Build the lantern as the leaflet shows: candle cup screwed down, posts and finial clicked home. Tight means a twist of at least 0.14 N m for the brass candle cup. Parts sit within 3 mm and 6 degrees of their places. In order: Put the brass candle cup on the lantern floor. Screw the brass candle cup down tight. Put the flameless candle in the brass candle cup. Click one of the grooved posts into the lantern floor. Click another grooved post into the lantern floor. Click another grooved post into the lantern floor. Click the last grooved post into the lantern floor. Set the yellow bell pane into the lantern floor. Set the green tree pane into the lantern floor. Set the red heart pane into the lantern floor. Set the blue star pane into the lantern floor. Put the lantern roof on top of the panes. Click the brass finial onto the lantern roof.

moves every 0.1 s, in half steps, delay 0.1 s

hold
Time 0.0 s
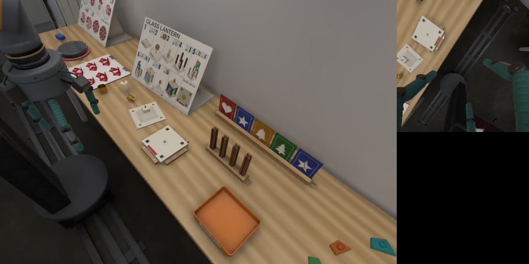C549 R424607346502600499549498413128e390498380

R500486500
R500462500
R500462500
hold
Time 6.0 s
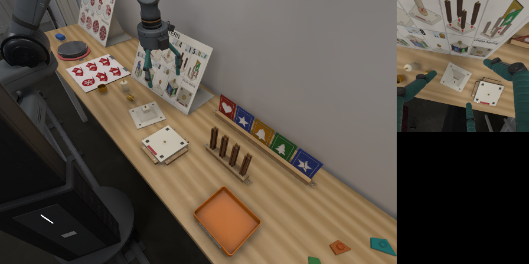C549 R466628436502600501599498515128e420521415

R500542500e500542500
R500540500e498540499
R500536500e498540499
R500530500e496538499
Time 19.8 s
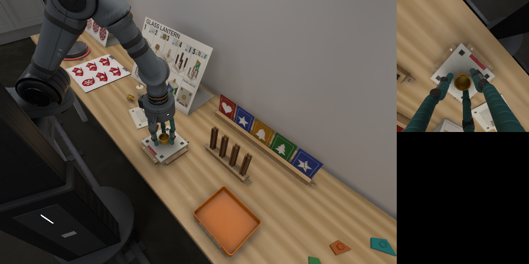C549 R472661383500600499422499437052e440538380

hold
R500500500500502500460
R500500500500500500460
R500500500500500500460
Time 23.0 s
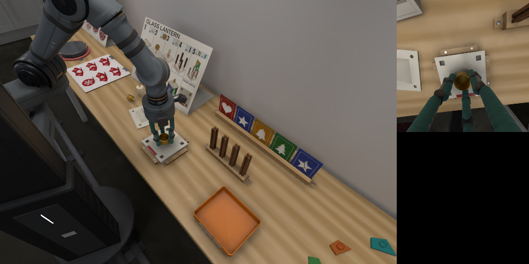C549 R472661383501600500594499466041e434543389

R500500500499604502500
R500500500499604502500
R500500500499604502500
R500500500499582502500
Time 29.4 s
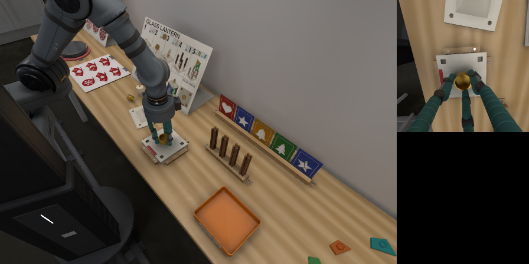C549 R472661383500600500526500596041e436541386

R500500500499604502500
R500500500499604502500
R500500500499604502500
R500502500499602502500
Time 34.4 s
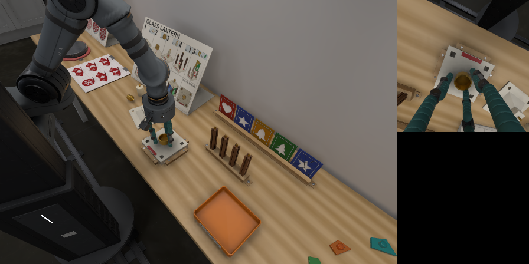C549 R472662383500600500408500461052e440539382

R500500500500480500500
hold
R500500500500502500460
R500500500500502500460
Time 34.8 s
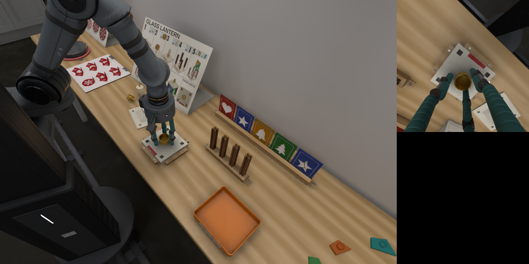C549 R472662383500600500416500446052e440539381

R500500500500500500460
R500500500500500500460
R500500500500500500460
R500500500500500500490
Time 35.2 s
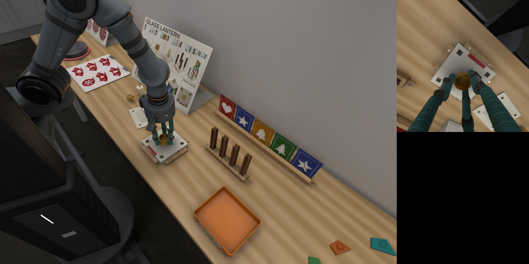C549 R472662383500600500416500446041e440539381

R500500500500500500490
R500500500500500500490
R500500500500508500500
R500500500500544500500
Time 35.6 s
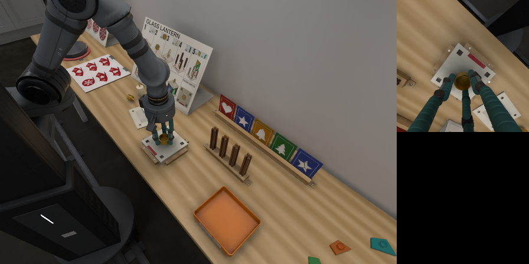C549 R472662383500600500416500446041e440539381

R500500500500584500500
R500500500500600500500
R500500500500602500500
R500500500500602500500
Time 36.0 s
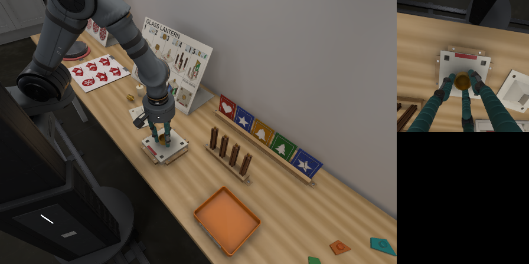C549 R472662383500600500400500506041e439539382

R500500500497602501500
R500500500497604501500
R500500500498604499500
R500500500498602499500
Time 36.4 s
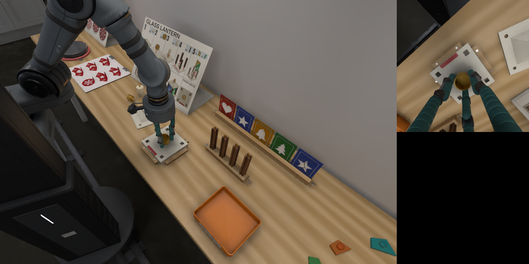C549 R472662383500600500434500575041e438540384

R500500500497602501500
R500500500497602501500
R500500500497602501500
R500500500497602501500
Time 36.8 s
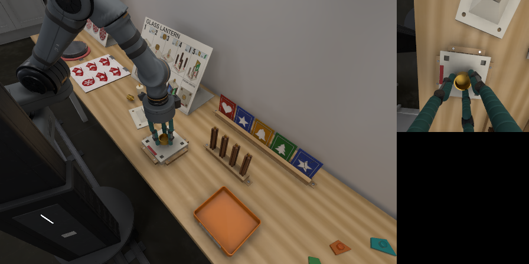C549 R472662383500600500507500600041e437541386

R500500500497602501500
R500500500497602501500
R500500500499604502500
R500500500499604502500e499502502
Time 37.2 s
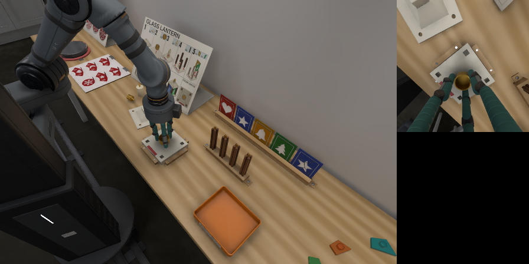C549 R472662383500600500576500565041e436542387

R500500500497602501500
R500500500499604502500
R500500500499604502500
R500500500499602502500
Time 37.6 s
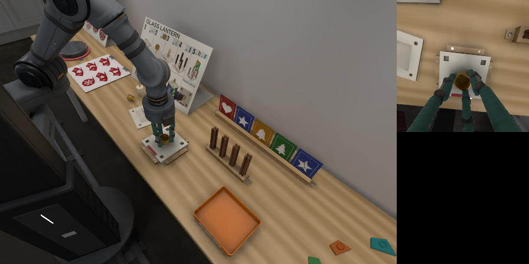C549 R472662383500600500600500491041e435543388

R500500500499602502500
R500500500499602502500
R500500500499604502500
R500500500499604502500
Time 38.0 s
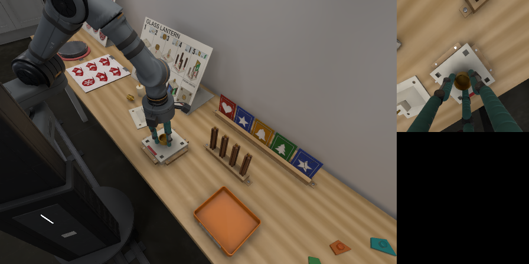C549 R472662383501600500564500423041e433544389

R500502500499594502500
R500500500499558502500
R500500500499520502500
hold
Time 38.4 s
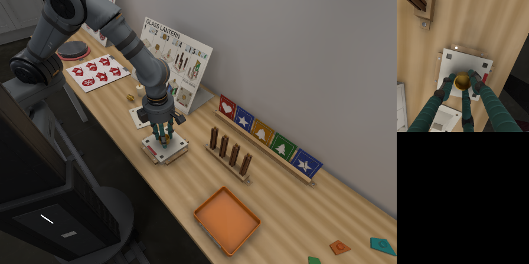C549 R472662383501600500514500401041e432546390

hold
R500500500499500502511
hold
hold
hold
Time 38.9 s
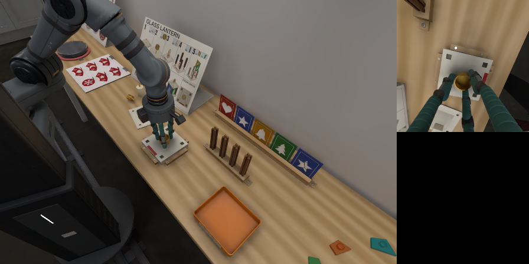C549 R472662383500600500513500401045e432546390

R500500500502492501500
R500500500502456501500
R500500500500418500500
R500500500500400500500
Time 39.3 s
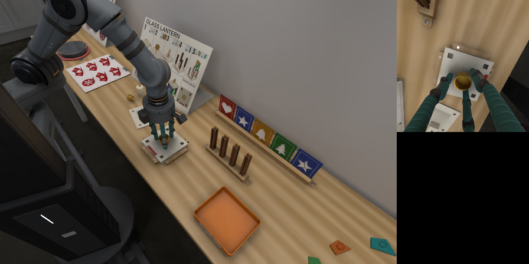C549 R472662383500600500528500404052e432546390

R497500501500398500500e511488493
R500502500500398500500
R501502498502396501500
R500500500502398501500
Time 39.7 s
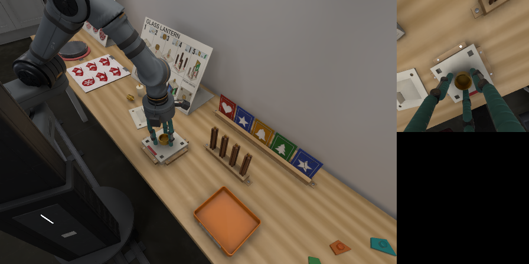C549 R472662383500600499587500451052e434544389

R500498500502398501500
R500500500502398501500
R500500500501398498500
R500500500501396498500
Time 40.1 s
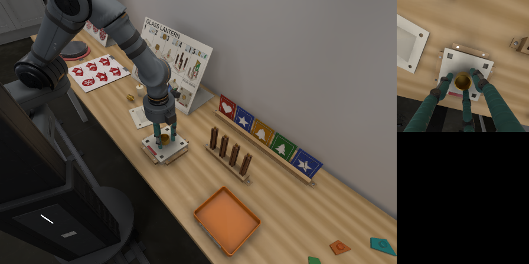C549 R472662383499600500596501527052e436543388

R498500499502398501500
R500500500501398503500
R500500500500398500500
R500500500500398500500
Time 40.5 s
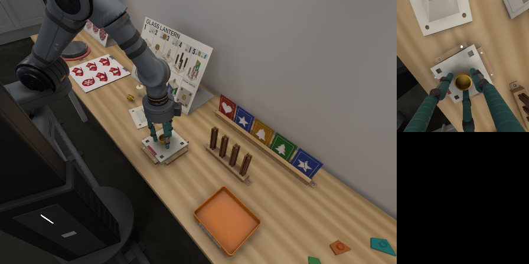C549 R472662383499600500548500588052e437542386

R500500500502396501500
R500500500502396501500
R500500500502398501500
R500500500500398500500
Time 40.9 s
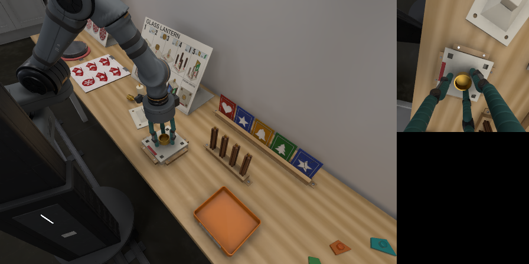C549 R472662383500600500471500596052e438541385

R500500500500398500500
R500500500502396501500
R500500500502396501500
R501500498500398500500
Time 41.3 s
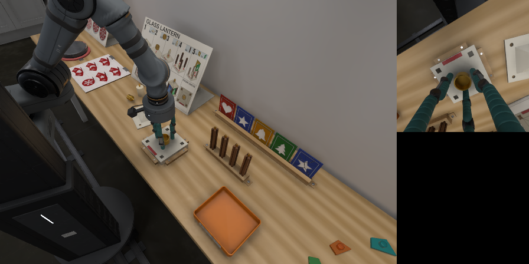C549 R472662383500600500411500546052e439540384

R500500500500398500500
R500500500502398501500
R500500500502404501500
R500500500500442500500
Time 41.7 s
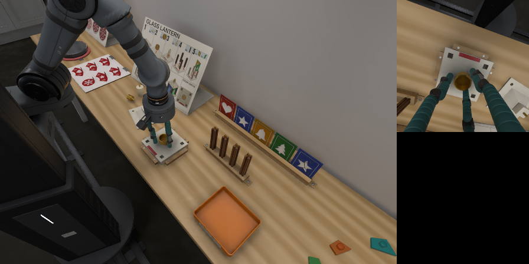C549 R472662383500600500405500470052e440539382

R500500500500482500500
hold
R500500500500500500460
R500500500500500500460
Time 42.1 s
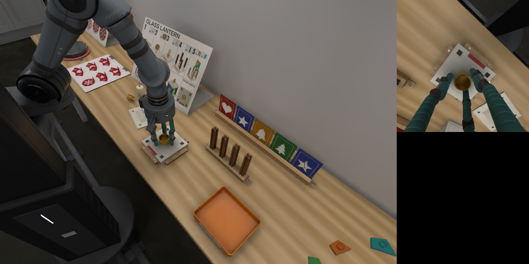C549 R472662383500600500416500446052e440539382

R500500500500500500460
R500500500500500500460
R500500500500500500460
R500500500500500500460
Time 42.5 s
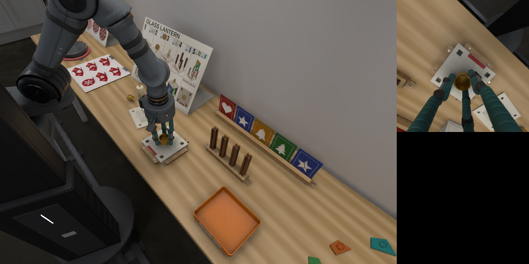C549 R472662383500600500416500446042e440539382

R500500500500502500460
hold
R500500500500500500500
hold
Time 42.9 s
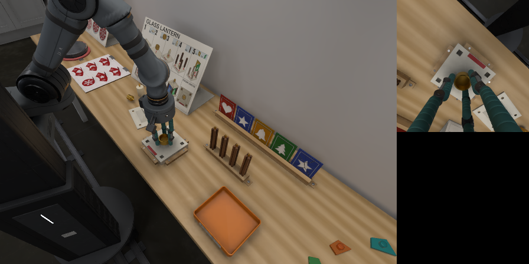C549 R472662383500600500416500446041e440539382

R500500500500508500500
R500500500500546500500
R500500500500586500500
R500500500500606500500
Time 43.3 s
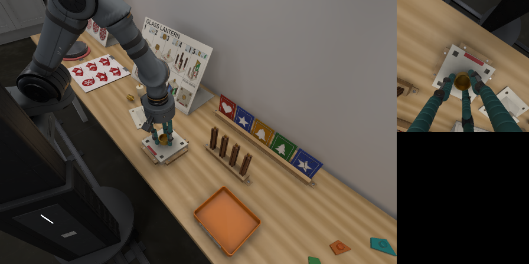C549 R472662383500600500405500468041e440539382

R500500500500608500500
R500500500499608502500
R500500500499608502500
R500500500497608501500
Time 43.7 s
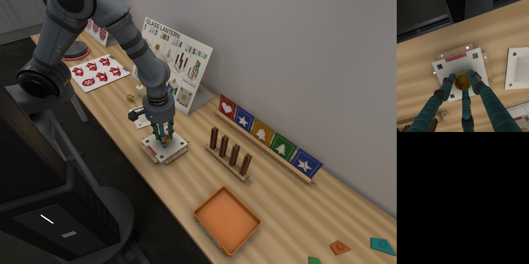C549 R472662383500600500413499549041e439540384

R500500500498608499500e499502504
R500500500498608499500
R500500500499608502500
R500500500499610502500
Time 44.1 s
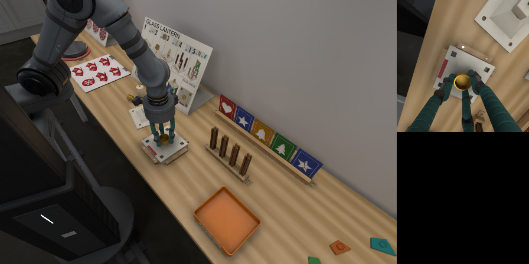C549 R472662383500600500476500597040e438540385

R498500499500604500500
R498500499498572499500
R499500497496530501500
hold
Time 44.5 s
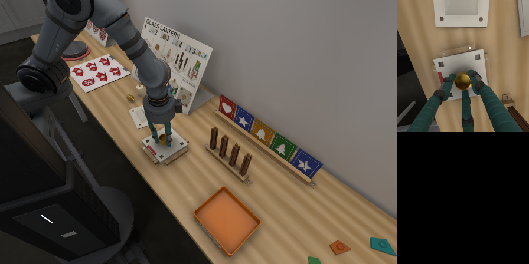C549 R472662384499600501533499595041e437541385

hold
R498500499498504499519
hold
hold
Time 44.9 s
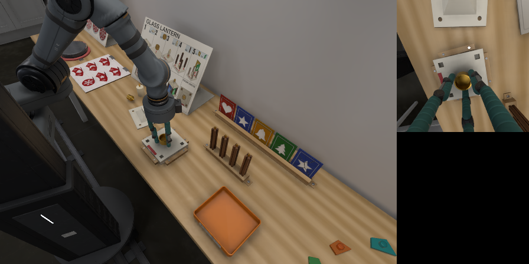C549 R472662383500600500534500594044e437541386

hold
hold
hold
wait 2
R500464500
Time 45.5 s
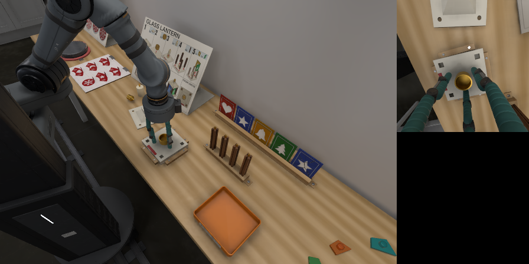C549 R472662383500600500535500594060e437541386

R495432507502498501503
R480442533506488500503
R462470561511476498500
R451488578515472499500
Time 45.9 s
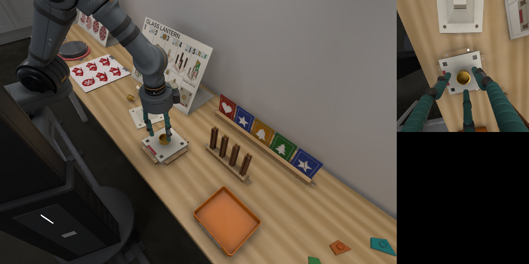C549 R470652386500600502532498595063e430536388

R449494584516470497500
R451496580518468498500
R452496576517468500500
R450496578517470500500
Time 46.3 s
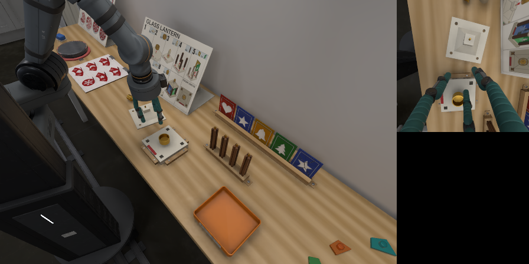C549 R459650404501599513509487599063e421532393

R448496583516472502500
R444496586516472503500
R444496586516470503500
R445496585518470504500
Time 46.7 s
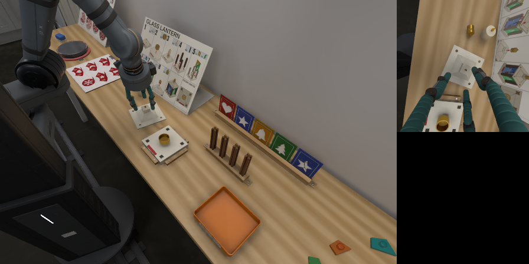C549 R448649422496597524487475596063e416530399

R445496585518470504500
R446496581517470506500
R450496578514470507500
R451496578514470507500
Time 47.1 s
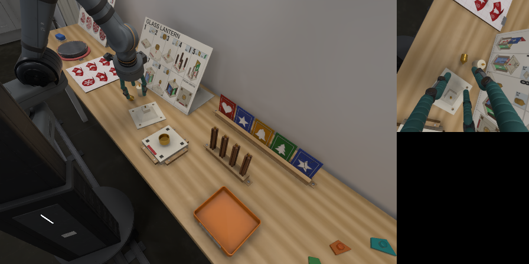C549 R435648441486593534466464587063e414531406

R448496581516470508500
R445496585516470510500
R447496579516470510500
R463496557513480507500
